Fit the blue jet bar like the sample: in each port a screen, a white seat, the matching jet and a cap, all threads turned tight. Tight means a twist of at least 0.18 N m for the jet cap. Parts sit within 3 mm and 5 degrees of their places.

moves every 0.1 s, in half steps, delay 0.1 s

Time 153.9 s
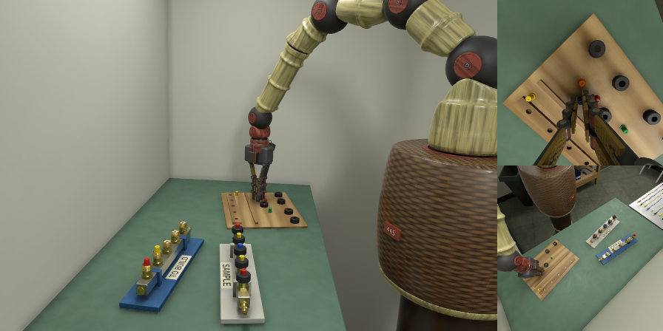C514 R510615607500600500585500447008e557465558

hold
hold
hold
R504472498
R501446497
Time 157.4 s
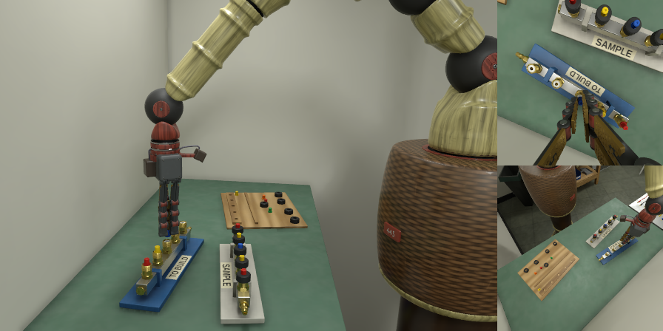C514 R454595478501600500544500410008e531453481

hold
R504498498
hold
hold
hold
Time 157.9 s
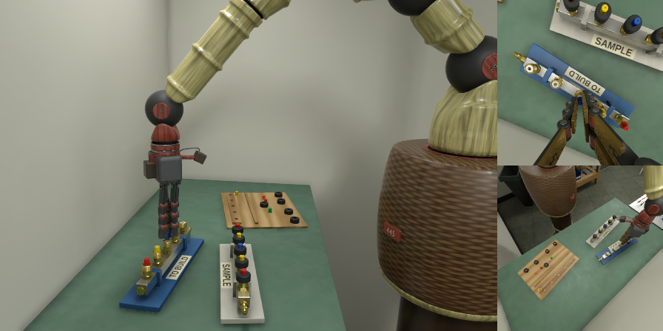C514 R454596478500600500544500410008e530453481

hold
hold
R503496501
hold
R503496501
R503496501
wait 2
R503500501
R501502502
R501504502
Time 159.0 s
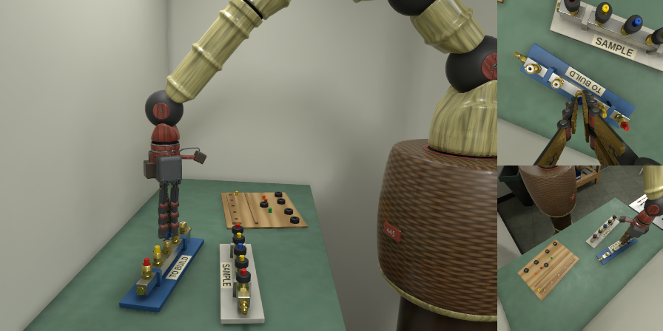C514 R454596478500600500544500410008e530453482

R502504499
R502506499
R502504499
hold
hold
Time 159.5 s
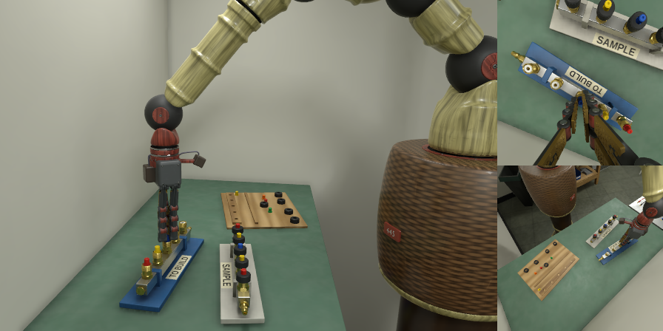C514 R454598478500600500544500410008e529455482

hold
R504498500500500500512
hold
hold
hold
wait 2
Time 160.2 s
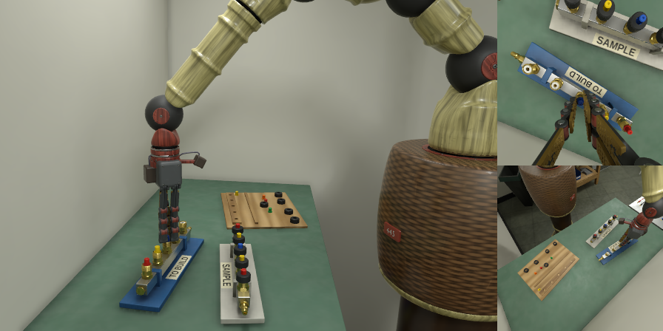C514 R454598478500600500544500410017e529455482

hold
hold
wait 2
R503474507
R506456519
R515460554
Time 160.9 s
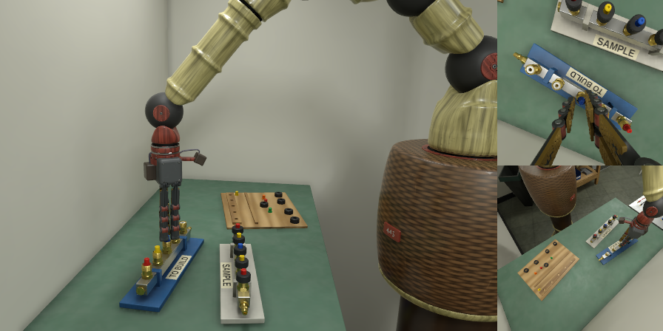C514 R454595479500600500544500410020e530454482

R527484588
R530496606
R529496609
R530496606
R529496605
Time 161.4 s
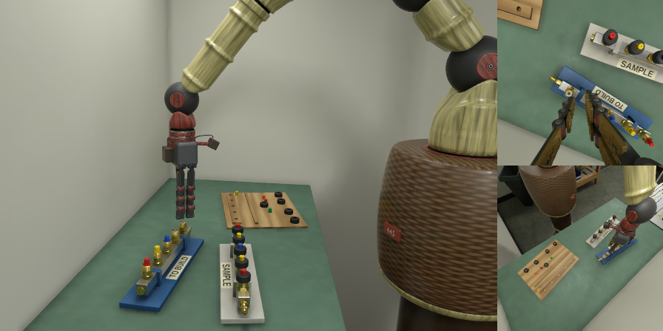C514 R461592504500600499544499410020e534448495

R529496605
R532496606
R532498606
R532498606
R532496606
